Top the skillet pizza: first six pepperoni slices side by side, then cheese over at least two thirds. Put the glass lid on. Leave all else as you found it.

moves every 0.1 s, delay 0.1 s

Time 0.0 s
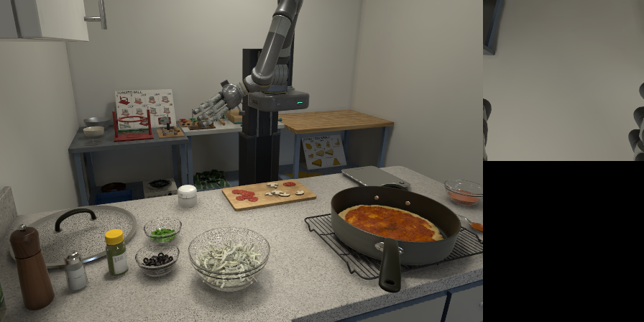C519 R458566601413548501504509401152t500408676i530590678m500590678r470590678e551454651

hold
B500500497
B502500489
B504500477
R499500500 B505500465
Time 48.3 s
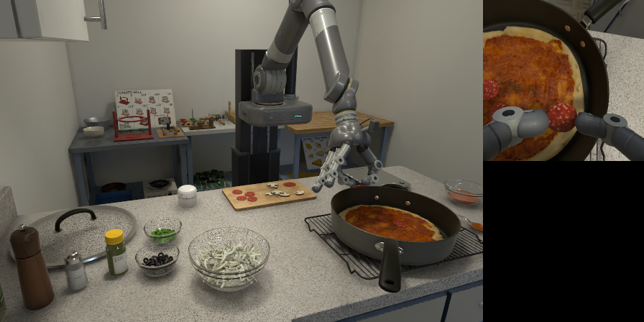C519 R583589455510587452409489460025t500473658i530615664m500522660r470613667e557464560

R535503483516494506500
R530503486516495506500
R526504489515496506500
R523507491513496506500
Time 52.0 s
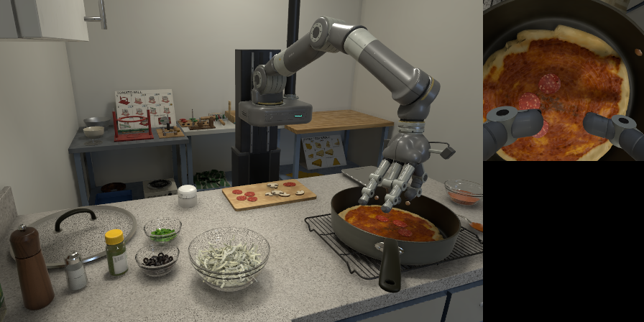C519 R603593447500599483418490443038t500468658i530625657m500530660r470625657e568486546

R479491509486500495500
R477493510485499495500
R473496512484499495500
R468496515482500496500
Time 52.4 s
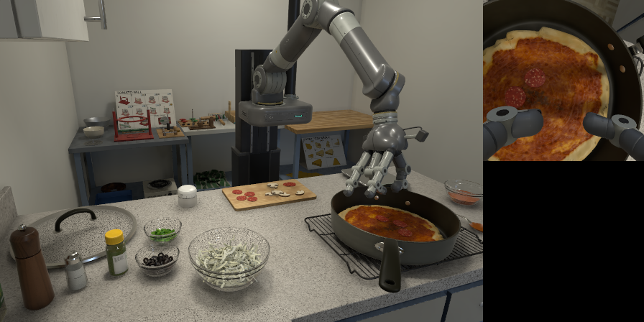C519 R593589451509592462418485445038t500468658i530625657m500530660r470625657e560469556

R459496519482500497500
R452496524483500499500
R446497527488500501500
R444497530494500504500
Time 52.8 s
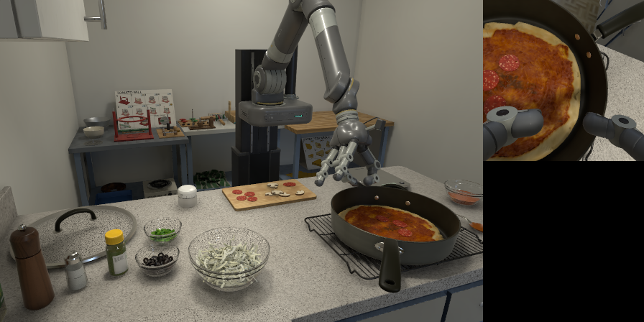C519 R573587459512579440417474450038t500468658i530625657m500530660r470625657e550457566

R443498532499500506500
R444498534502500506500
R446499536503501506500
R447499538504501507500
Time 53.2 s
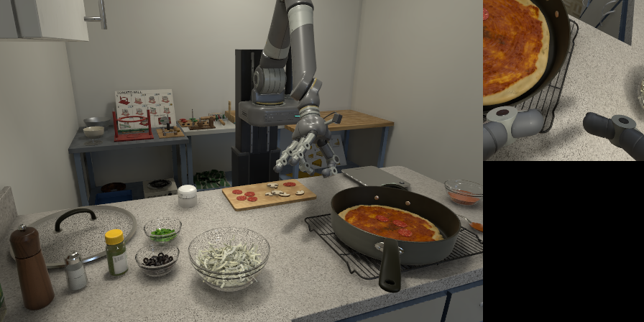C519 R548586473506578438419467451038t500468658i530625657m500530660r470625657e539450574

R454500535507500506500
R462502530511500505500
R467503525512501504500
R474505520513501503500
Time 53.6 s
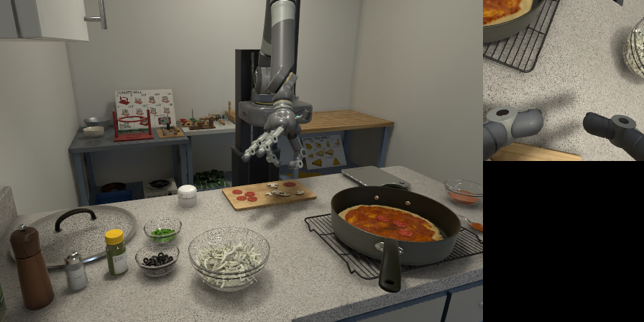C519 R528586488499585447422466447038t500468658i530625657m500530660r470625657e530446581

R481507516513500502500
R484508513513500501500
R485510513513500500500
R483516515517499499500
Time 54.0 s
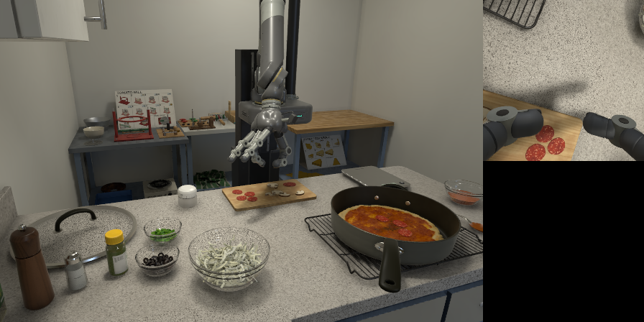C519 R519590496496593464423474442038t500468658i530625657m500530660r470625657e523447580

R481523518521499498500
R481529516520500498500
R484532514516500498500
R489528512511499498500
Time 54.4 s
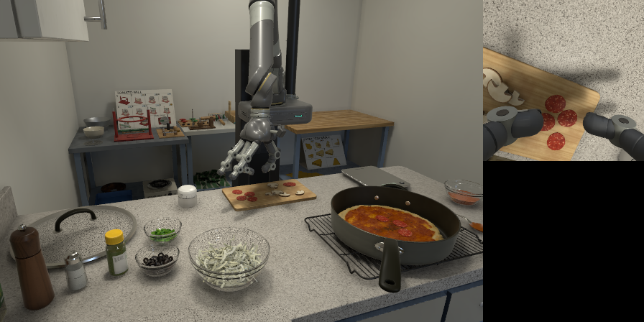C519 R511601503498600492423493436038t500468658i530625657m500530660r470625657e514455567

R493520508506499499500
R496511504
hold
R501500500500501500500
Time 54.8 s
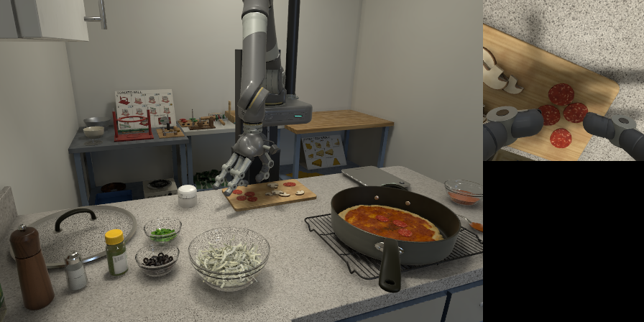C519 R508609507500600500424500435038t500468658i530625657m500530660r470625657e512458563

hold
R500502500
R500511500
R501521500500499500500
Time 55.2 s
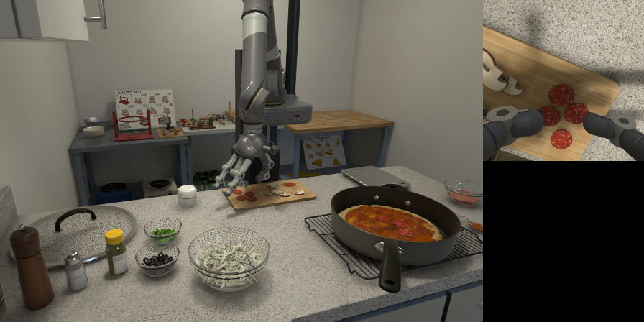C519 R508610507500600500423500436038t500468658i530625657m500530660r470625657e512459561

R502525500e495515484
R502524500e495514485
R501519501
R500513501
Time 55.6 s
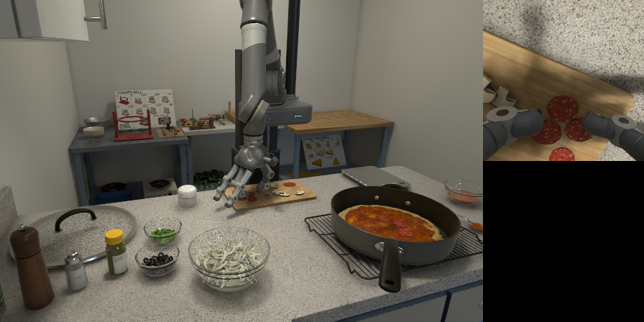C519 R509620507500600500424500435038t500468658i530625657m500530660r470625657e510466554

R500507500
hold
hold
Rt500504500m500496500
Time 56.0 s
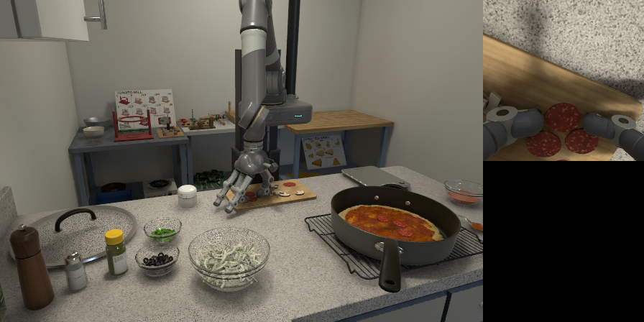C519 R509623507500600500424500435037t500468658i530625657m500529660r470625657e510467553

Rt500505500
Rm500496500
Rt500504500m500496500
Rm500496500
Rt500499499i500499501m500498499r500499501
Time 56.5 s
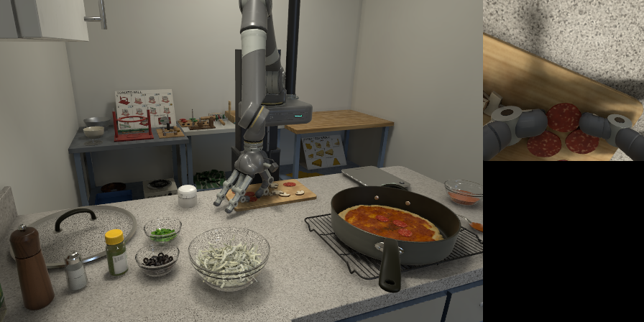C519 R509623507500600500424500435030t500472658i530625657m500526660r470625657e510467553

R500500500t500500499i500496504m500497498r500494505
R500497500i500493506r500493506
R500494500t500502499i500493506m500496499r500492506
R500491500t500503499i500494505r500492506
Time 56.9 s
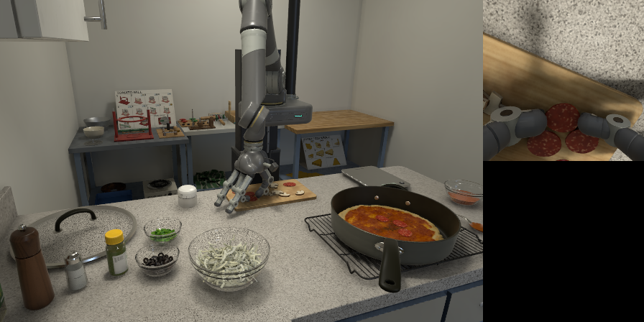C519 R509622507500600500424500435029t500472658i530620661m500524659r470619661e510466554

R500489500i500495504r500492506
R500486500r500493505
R500484500r500493505
R500484501r500494503
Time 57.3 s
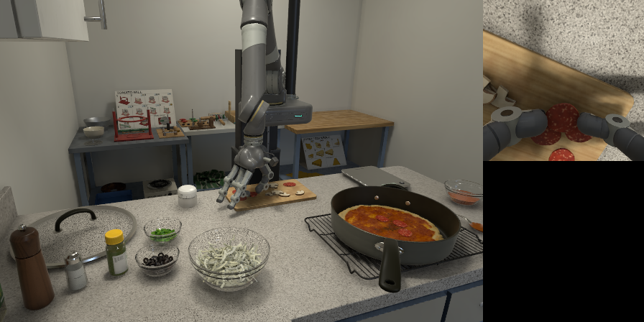C519 R509617506500600500424500435028t500472658i530615665m500524660r470611667e511463557

R500486500
R500492500
hold
hold
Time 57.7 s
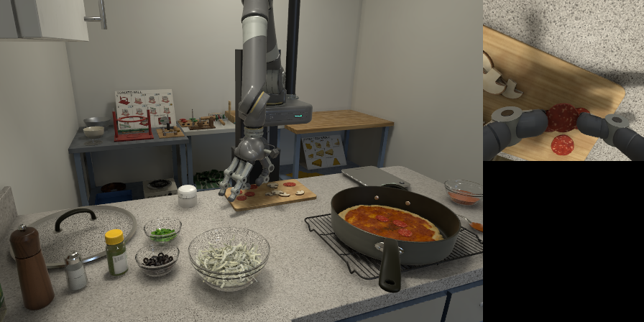C519 R509612507500600500424500435027t500472657i530614666m500523659r470605671e512460561

R502490498499499500500
R505478495497498501500r500502500
R509468492492497502500i500501499m500498500r500503499
R514464490488496503500i500502498r500504498
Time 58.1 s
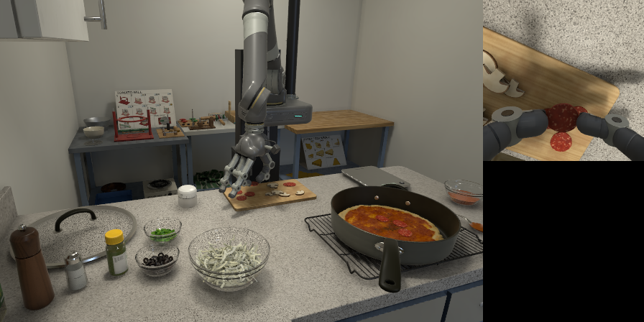C519 R510605505499600496425497434027t500473657i530614666m500523659r470607670e514454568

R517465487484496503500t500502500i500503498r500504498
R520469484481495503500i500500499r500504497
R523476481480494503500i500499501r500503498
R526482479481493502500i500499501r500502498
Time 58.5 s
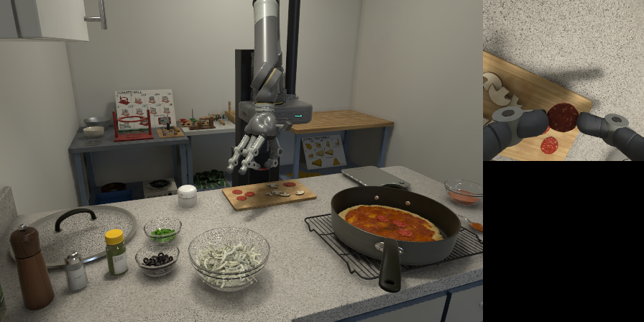C519 R518590498496595470431476432026t500473658i530615665m500523660r470611668e523446581

R532489476485492501500i500499501r500502498
R537494473489492501500i500502498r500502498
R541497470492491501500
R547498468495490500500i500501499r500502499
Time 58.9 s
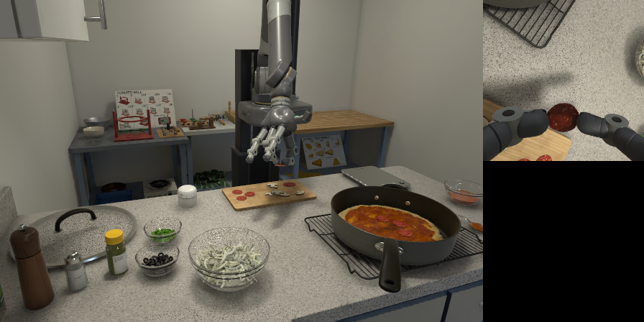C519 R534586487500587451440461431026t500473658i530615665m500523660r470613665e534447580

R550499468497490500500i500499501
R552499469497490501500
R554500471500489501500
R554502473507490502500e499517473
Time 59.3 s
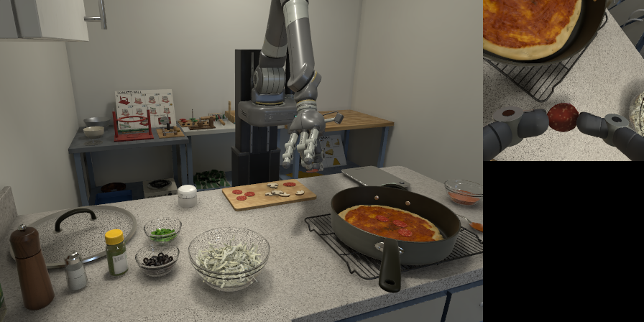C519 R557585473507585448452457424026t500473658i530616665m500523660r470615665e541452571

R547505475513491504500i500501499e495522466
R540507479517492505500e498527462
R535511484519494506500e505533461
R531515487520494506500i500499500
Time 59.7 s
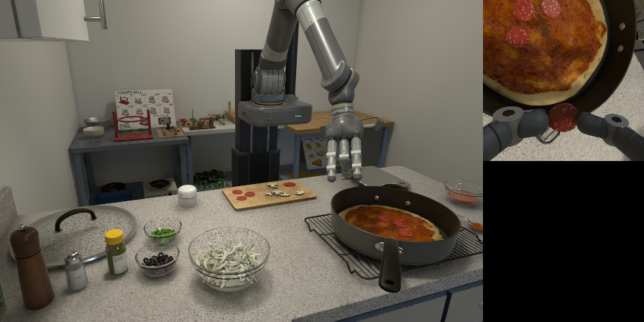C519 R576587465507593464464469412026t500473658i530616664m500523660r470615665e541460559

R527522489518495506500
R522530491513496505500
R516535495508497503500
R507537498
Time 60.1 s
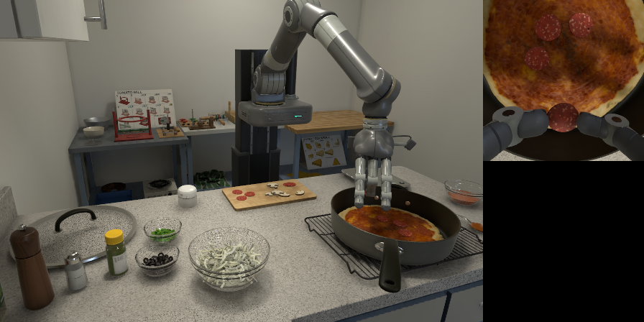C519 R589600460499600492474492404026t500473658i530615665m500523660r470615665e550483541

R500535500500500500500
R499528500
R500521500
R500515500
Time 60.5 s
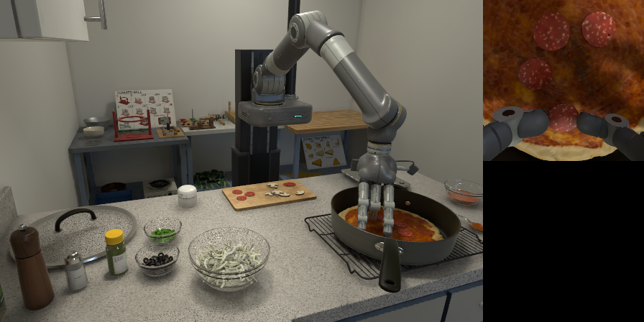C519 R590614460498600494474493404026t500473658i530615665m500523660r470615665e552491537

R499510500
R500504500
hold
hold
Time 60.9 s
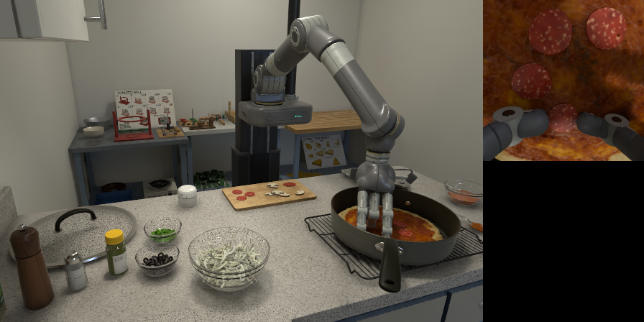C519 R590618460498600493474493404026t500473658i530615665m500523660r470615665e553492536

hold
Ri500501499r500501499
Rt500499500i500505497m500501500r500504497
Rt500496500i500507495m500505500r500508494
Rt500495500i500508494m500506500r500508493
hold
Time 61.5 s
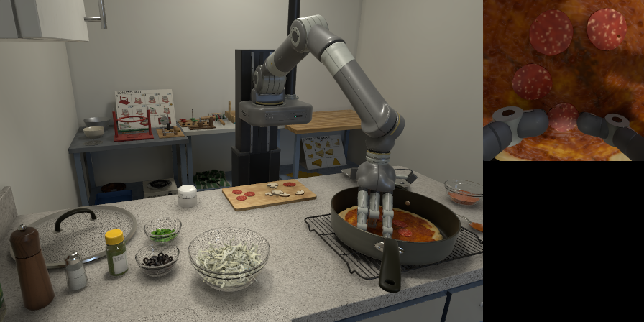C519 R590617460498600493474493404028t500473658i530619661m500524660r470619662e553492536

Rt500497500i500503497
Rr500503497
Rr500503497
R499495500r500503497
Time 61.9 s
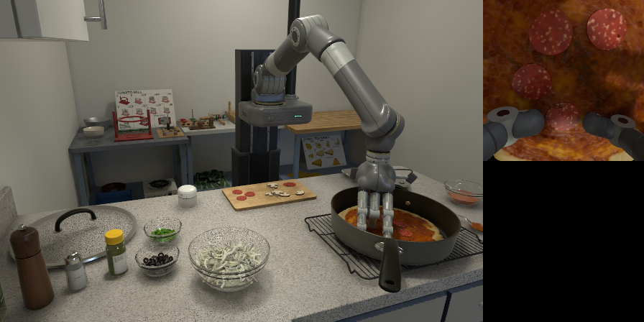C519 R590617460498600493474493404037t500469658i530624658m500529660r470619662e553492536

R499484500
R500471500r500506494
R500460501
R495455502497499499500
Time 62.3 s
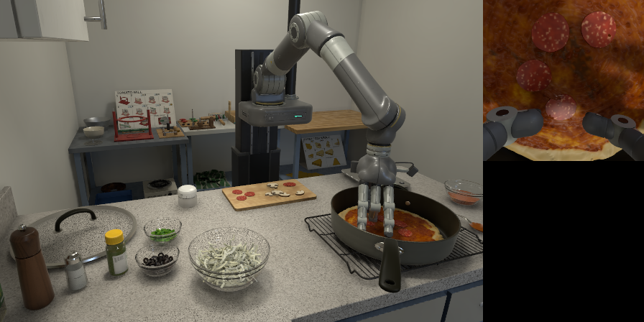C519 R590608460498600493474493404038t500468658i530624657m500529660r470618663e551485540

R485456507492498497500
R475463511486497496500e473451534
R471472513482497495500
R470481515481498495500
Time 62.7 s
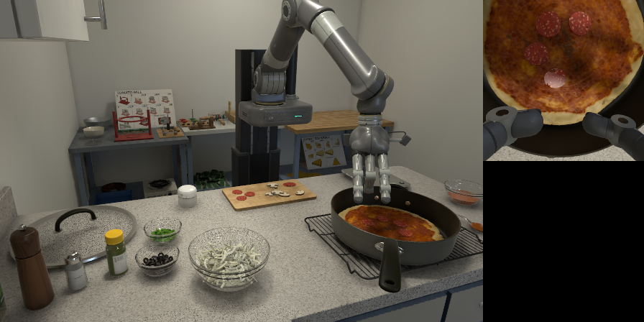C519 R582590463504597477477478405038t500468658i530624657m500529660r470619662e541465554

R468488517481498497500
R466491519482497498500
R462493523485497500500
R458495525489497502500
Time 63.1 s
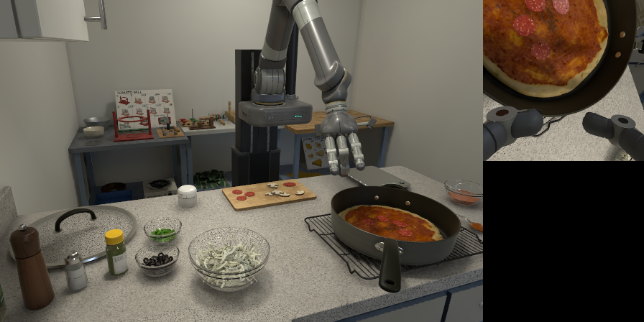C519 R569585469510588453478456413038t500468658i530624657m500529660r470619662e539454567

R456497527493497505500
R451499531498497507500
R448500535502497508500
R447500537503497509500
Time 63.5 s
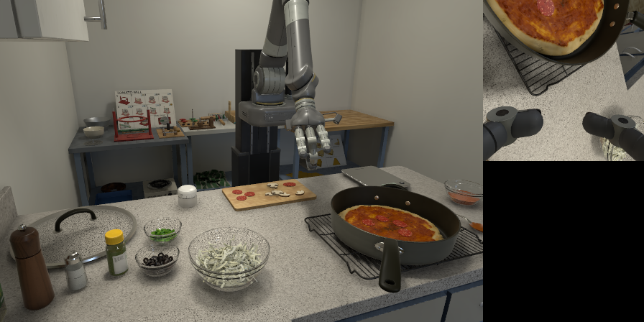C519 R546583483507582444487445418038t500468658i530624657m500529660r470619662e537446582

R458502532504498508500
R475503521505499505500
R485503512506499503500
R486502510505499503500
